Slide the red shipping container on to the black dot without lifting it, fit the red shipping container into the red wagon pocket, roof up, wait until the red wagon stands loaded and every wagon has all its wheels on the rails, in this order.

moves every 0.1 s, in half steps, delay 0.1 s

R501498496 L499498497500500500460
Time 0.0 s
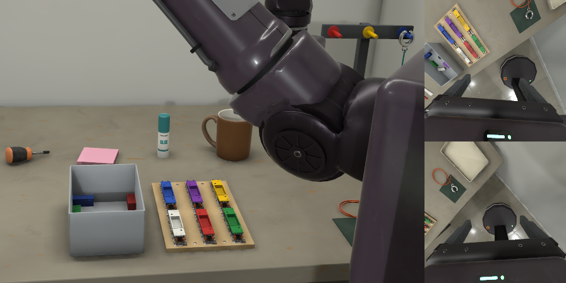C523 R617586464500600500588500452110e635493384 L526587476500600500587500451110e475509420

L486506507500506500460
L464518521500516500460
R501500498 L444530537500526500500
L427540547502532501460
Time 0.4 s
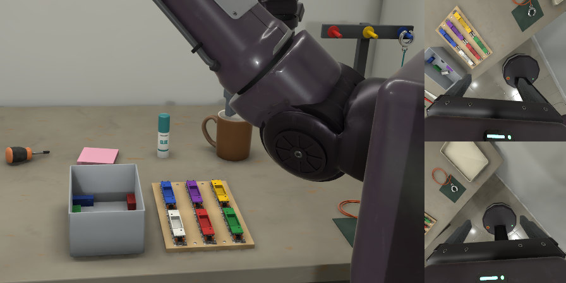C523 R617585463500600500588500452110e635493384 L519591481500600499581499442091e474510421

L418544553502534501460
L417544555502536501460e505502521
L416544552502536501460e508500527
L416542552502536501460e508504534
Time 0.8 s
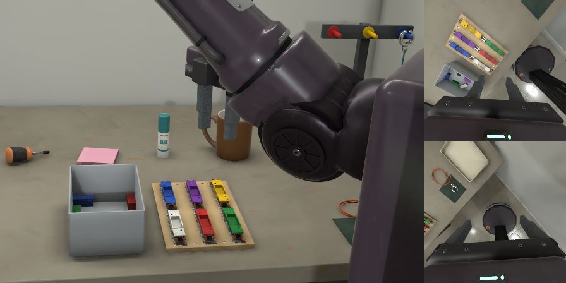C523 R617586464500600500588499452110e635493384 L501601494501600499563499422034e475511425

L417542555502536501466
L417544555502536501500
L417544555502536501500
R499498497 L417544555502536501500
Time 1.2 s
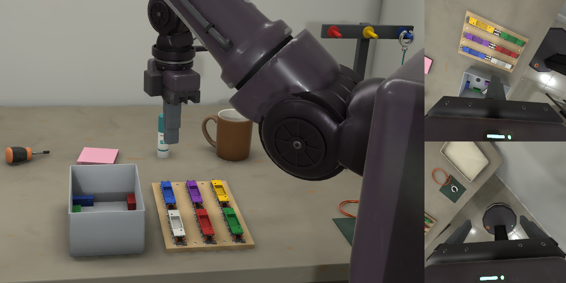C523 R617586464500600500588500452110e635493384 L482611506501600499539499408000e476514435

L423548549502534501500
L434552544502530501500
L455548530502520501500
L481540511
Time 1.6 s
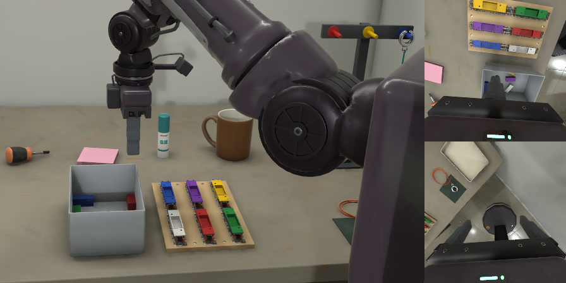C523 R617586464500600500588499452110e635493384 L468622516500600499518499402000e478521446

L497524501503502499500
hold
L502498497502500501500
hold
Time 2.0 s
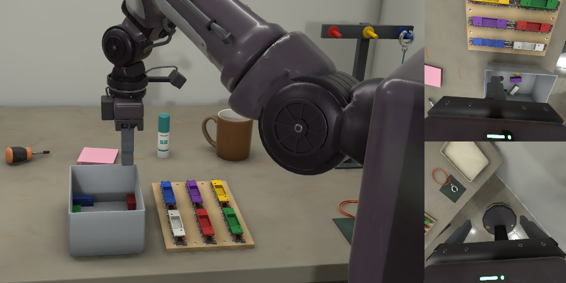C523 R617585463500600500588500452110e635493384 L467626516500600500517500402000e477523446

hold
hold
hold
L502496494
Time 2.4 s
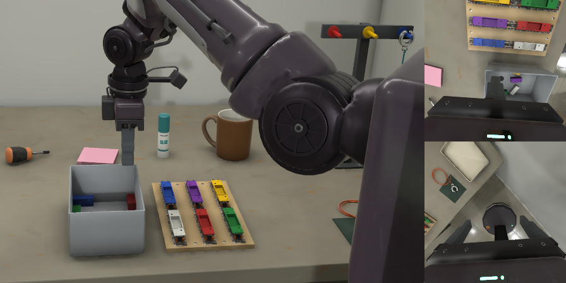C523 R617586464500600500588499452110e635493384 L467626517500600500517500402000e477523446

hold
hold
L501502496
L501522498
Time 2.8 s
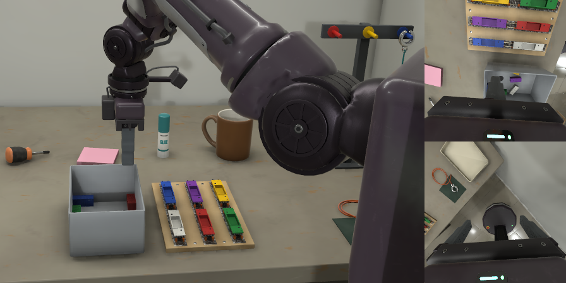C523 R617585464500600500588500452110e635493384 L467626516500600500517500402000e477523446

L503542499e501522520
L502554501
L502558501
L502548501
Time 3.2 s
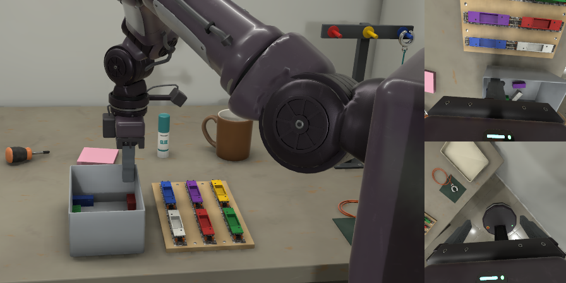C523 R617586464500600500588499452110e635493384 L468637517500600499517499402000e476529450

L501532498
L501518498
L501510498
L502508497
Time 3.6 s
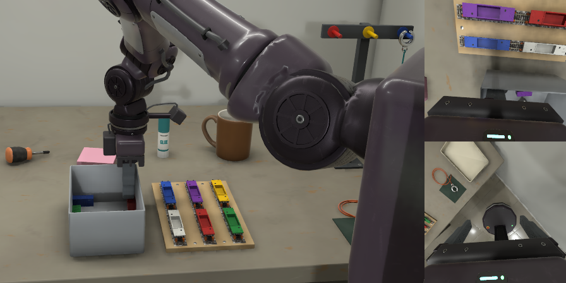C523 R617585463500600500588500452110e635493384 L468643517500600500517500402000e476533452

L501508496
L497504493
L494504491
L492504487
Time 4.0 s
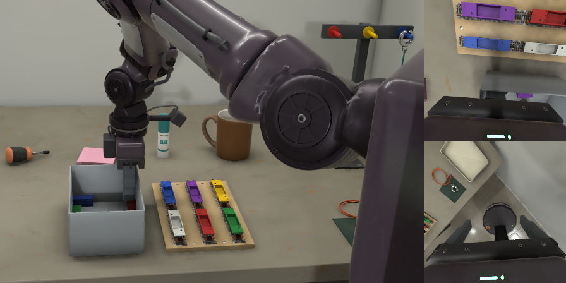C523 R617585463500600500588500452110e635493384 L467644517500600500517500402000e475533451

L492504487
L492504487
L492504487
L495504487
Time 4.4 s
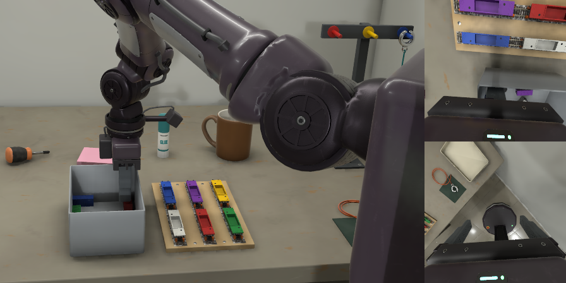C523 R617586463500600500588500452110e635493384 L466644516500600500517500402000e475533451

L495504487
L492504487
L492504487
L492504487
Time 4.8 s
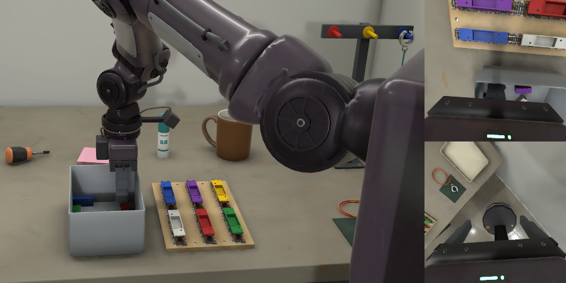C523 R617586463500600500588500452110e635493384 L465644515500600500517500402000e474532450

L492504487
L492504487
L493504486
L493504486
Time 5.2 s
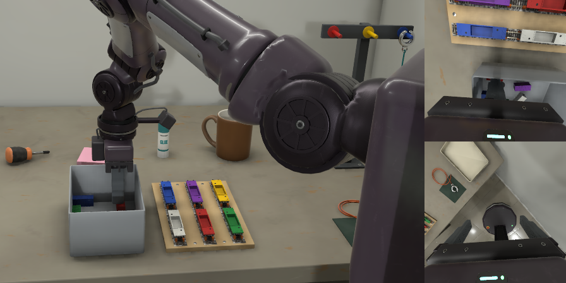C523 R617585463500600500588500452110e635493384 L463644513500600500518500402000e473532448

L492504487
L492504487
L493504488
L495504487
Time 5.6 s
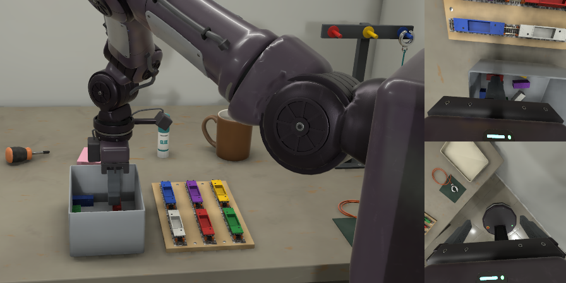C523 R617585463500600500588500452110e635493384 L462644512500600500517500402000e473532448

L493504486
L492504487
L492504487
L492504487
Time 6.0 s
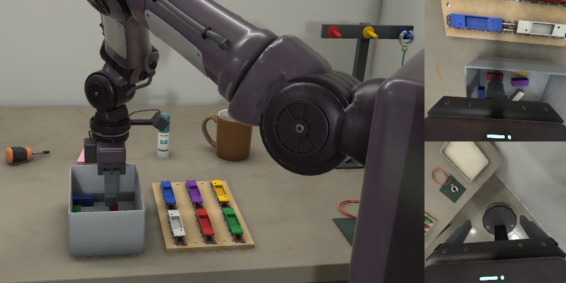C523 R617585463500600500588500452110e635493384 L460644511500600500517500402000e473531447

L493504488
L493504488
L492504487
L492504487
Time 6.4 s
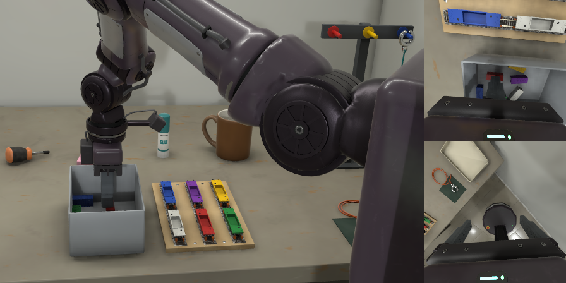C523 R617585463500600500588500452110e635493384 L459644509500600500517500402000e472531446

L492504487
L492504487
L493504488
L495504489
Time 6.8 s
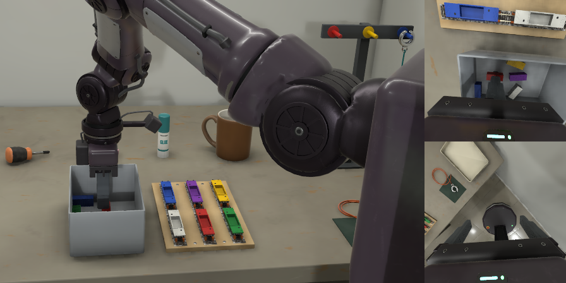C523 R617585463500600500588500452110e635493384 L457644508500600500518500402000e472530445

hold
hold
hold
L500498493
L502492494500498500528
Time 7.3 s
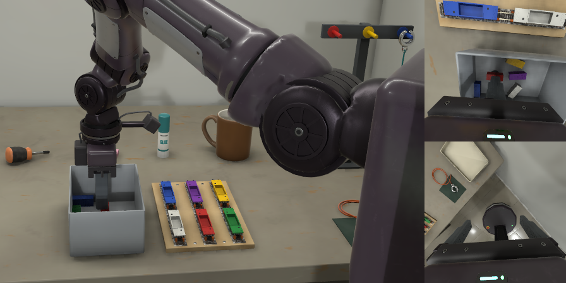C523 R617586464500600500588499452110e635493384 L457644508500600500518500402000e472530445

L506488499500488500500
L511488502500474500500
L509492501500448500500
L503496499500424500500
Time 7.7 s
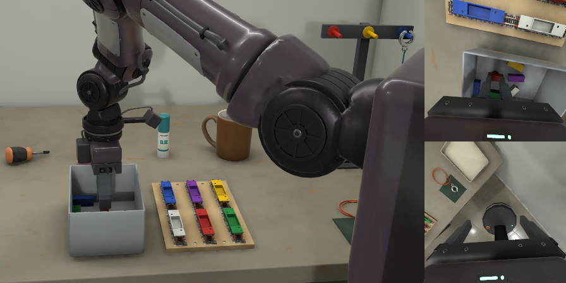C523 R617585464500600500588500452110e635493384 L458642508500600500539500408028e471531444

L501498498500416500500
L501498496500414500500e488522497
L501498496500414500500
L501498496500414500500
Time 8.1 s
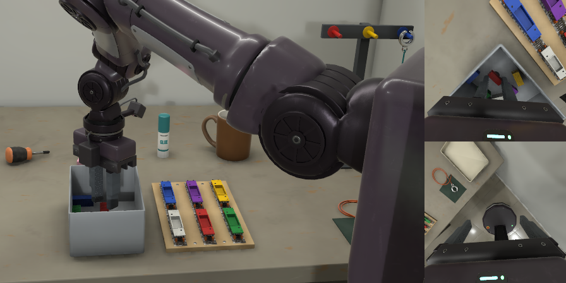C523 R617585464500600500588500452110e635493384 L458642508500600500587500451028e467535442

L501498496500414500500
L499498497500418500500
L502502497500434500500
L501506496500456500500
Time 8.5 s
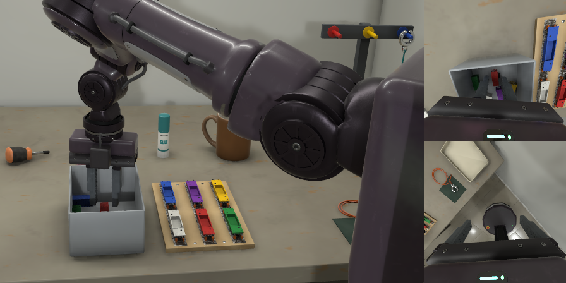C523 R617585464500600500588500452110e635493384 L458642508500600500600500509028e465540440

L501510496500478500500
L501510498
L501508498
L502506497
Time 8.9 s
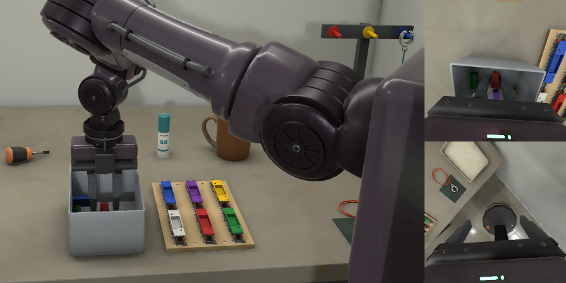C523 R617585464500600500588500452110e635493384 L458645509500600500598500518028e465542441

hold
hold
L501498496500500500481
hold
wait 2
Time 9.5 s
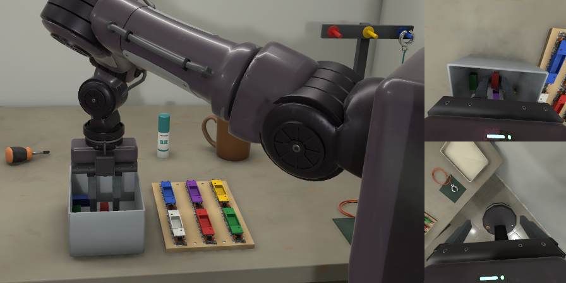C523 R617585464500600500588499452110e635493384 L458645508500600500598500518028e465542441

hold
hold
hold
hold
L501472498
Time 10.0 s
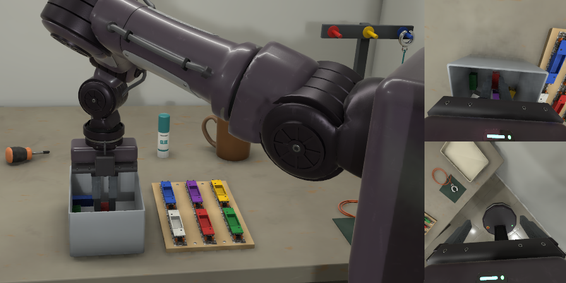C523 R617585464500600500588499452110e635493384 L458645508500600500598500518014e465542441

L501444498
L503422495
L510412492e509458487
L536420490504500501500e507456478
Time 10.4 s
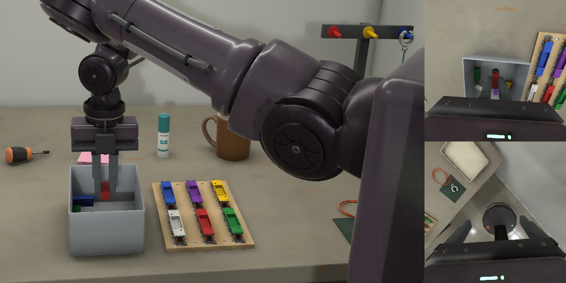C523 R617585464500600500588499452110e635493384 L459630508500600500598500518014e466534437

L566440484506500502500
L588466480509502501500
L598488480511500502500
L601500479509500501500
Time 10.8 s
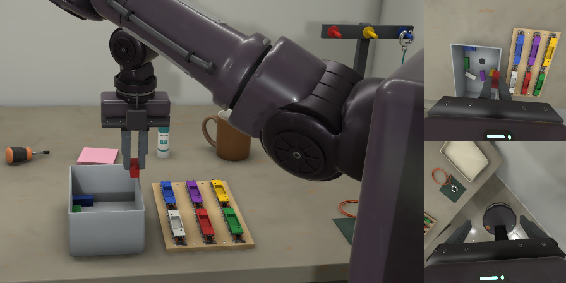C523 R617585463500600500588499452110e635493384 L477622505498600507598500518014e465529430

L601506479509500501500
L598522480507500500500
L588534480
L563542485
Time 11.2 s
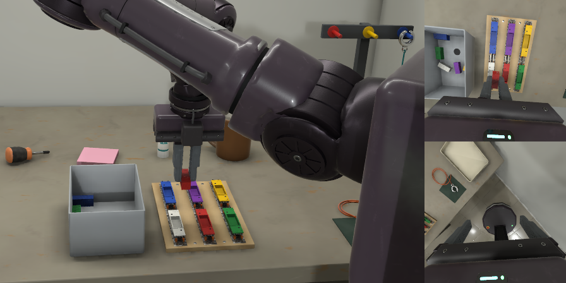C523 R617585463500600500588499452110e635493384 L498627501498599512598500518014e464533432

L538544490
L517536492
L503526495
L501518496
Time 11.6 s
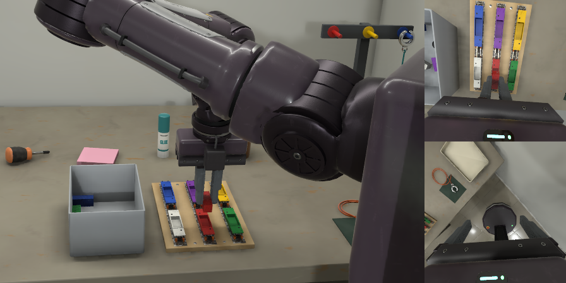C523 R617586464500600500588499452110e635493384 L503634500498599511598500518014e464538436

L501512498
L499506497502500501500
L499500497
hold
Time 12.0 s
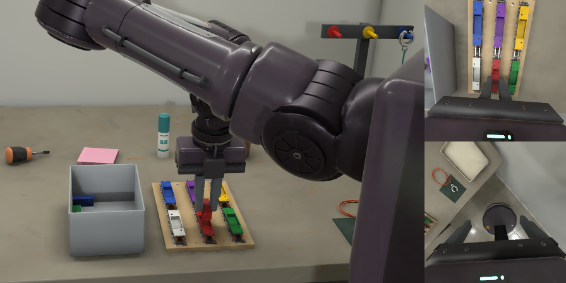C523 R617585464500600500588500452110e635493384 L503637500498599512598500518014e464539437

hold
hold
L500502500494500498500
L500506500488500497500
L501508498491500499500
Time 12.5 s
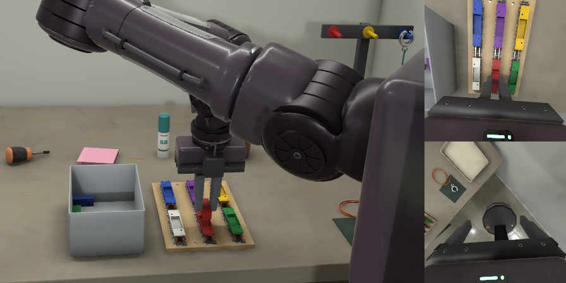C523 R617585463500600500588500452110e635493384 L503638500499600507598499518014e464541439

L499508497
L501506496
L501506496500500500500
L501506498
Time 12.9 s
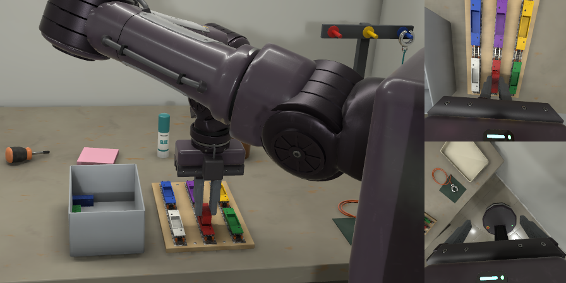C523 R617585463500600500588500452110e635493384 L503640500499600506598500518014e464543440

L501504498
L501502496
L500502493
L502502494498500499500
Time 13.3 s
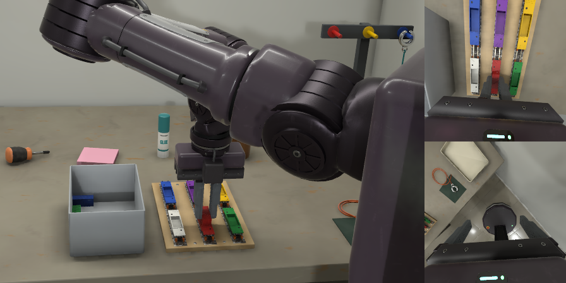C523 R617586464500600500588499452110e635493384 L503641500499600506598500518014e464543440

L501502496496500499500
L500504500491500499500
L500504500488500499500
L501504498487500498500e504534519
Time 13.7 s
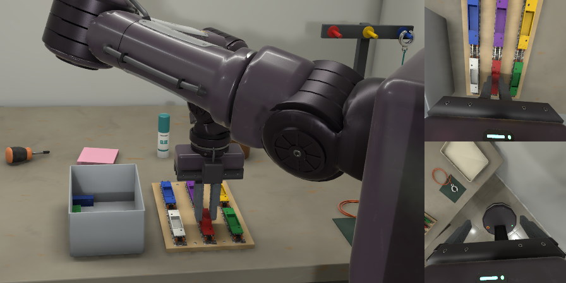C523 R617585464500600500588500452110e635493384 L503642500500600500598500518014e464548442

L499502497488500497500
hold
hold
hold
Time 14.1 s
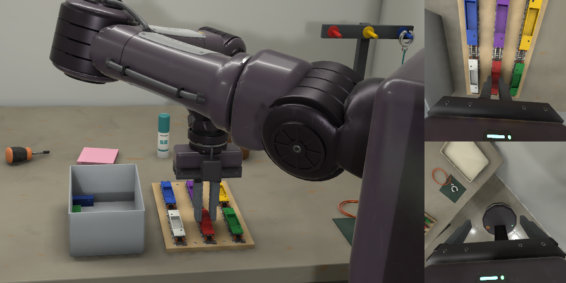C523 R617585464500600500588499452110e635493384 L503643500501600494598500518014e465551444

L501500496500500500512
hold
hold
hold
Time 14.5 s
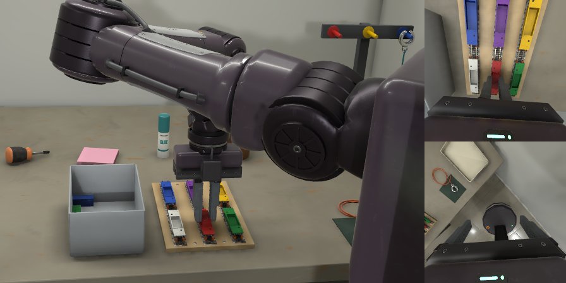C523 R617585464500600500588500452110e635493384 L503643500501600494598500518021e465552445

hold
hold
L499488497
L499474497e503490502
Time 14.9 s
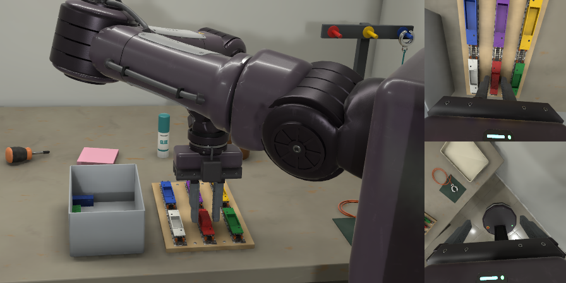C523 R617586464500600500588499452110e635493384 L503642500501600494598500518026e465551444

L501454498e506472502
L500434500e509448497
L499422502e513432492
L499418502e520426492
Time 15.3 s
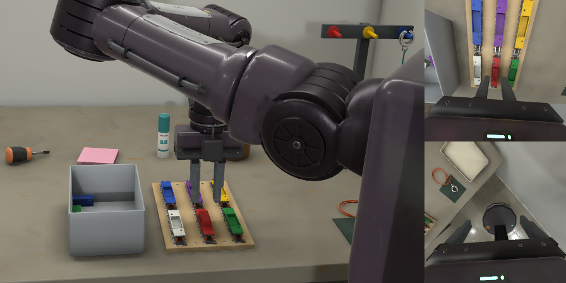C523 R617586464500600500588499452110e635493384 L503629501501600494598500518026e467540443

L500428500e523432494
L500450500e522446496
L500472500e517464500
Le511484502
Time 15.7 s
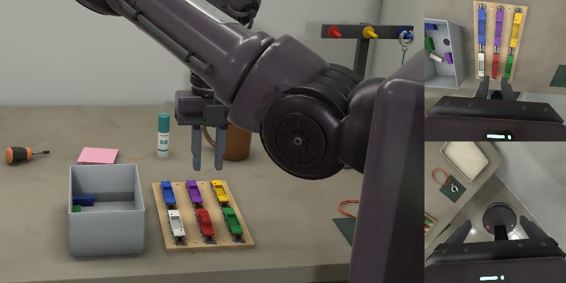C523 R617585463500600500588499452110e635493384 L503618501501600494598500518026e471527441

hold
hold
hold
hold
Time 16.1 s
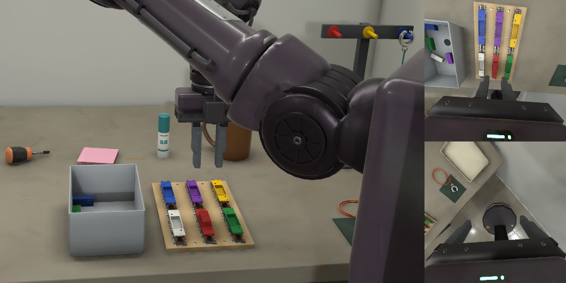C523 R617585464500600500588499452110e635493384 L503618501501600494598500518026e471527441

hold
hold
hold
hold
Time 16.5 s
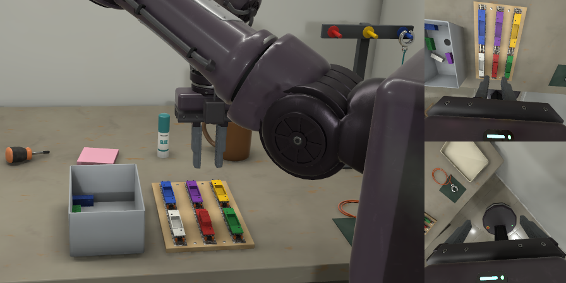C523 R617585464500600500588499452110e635493384 L503618501501600494598500518026e471527441

hold
hold
hold
hold
